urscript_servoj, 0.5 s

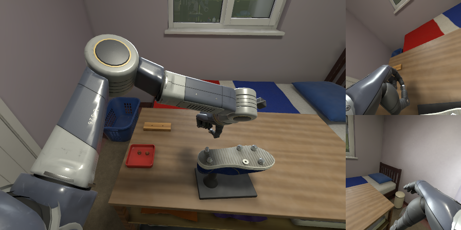R joints 96 53 -11 121 66 -103 29, 302 -503 373, 61 8 -79, 60 -70 39, 96, tips 15 -12 123, 21 106 124, 4 106 125, -13 107 122, -28 104 102. L joints 5 113 -116 77 83 -84 112, 565 60 200, 0 0 -100, -73 -68 0, 5, tips 18 -32 106, 18 -60 108, 6 -45 63, -10 -42 56, -22 -42 51. Torso joints 545. Base. Head 22 39. Camera 112 30 637, 72 29 -63, 37 -93 0
servoj([1.6724, 0.9263, -0.1853, 2.1157, 1.1557, -1.7948, 0.5000]) # right
rq_move(0) # right
set_thumb([0.015, -0.012, 0.123]) # right
set_index([0.021, 0.106, 0.124]) # right
set_middle([0.004, 0.106, 0.125]) # right
set_ring([-0.013, 0.107, 0.122]) # right
set_little([-0.028, 0.104, 0.102]) # right
servoj([0.0937, 1.9636, -2.0186, 1.3463, 1.4470, -1.4714, 1.9625]) # left
rq_move(241) # left
set_thumb([0.018, -0.032, 0.106]) # left
set_index([0.018, -0.060, 0.108]) # left
set_middle([0.006, -0.045, 0.063]) # left
set_ring([-0.010, -0.042, 0.056]) # left
set_little([-0.022, -0.042, 0.051]) # left
set_torso([0.545])
set_base([0.000, 0.000, 0.0000])
set_head([0.3783, 0.6826])

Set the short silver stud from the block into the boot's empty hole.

servoj([1.6721, 0.9272, -0.1854, 2.1177, 1.1562, -1.7955, 0.5024]) # right
servoj([-0.2639, 1.9286, -2.0018, 1.0718, 1.5941, -1.8057, 2.2411]) # left
rq_move(255) # left
set_thumb([0.018, -0.037, 0.104]) # left
set_index([0.019, -0.053, 0.105]) # left
set_ring([-0.011, -0.043, 0.056]) # left
set_little([-0.021, -0.042, 0.052]) # left
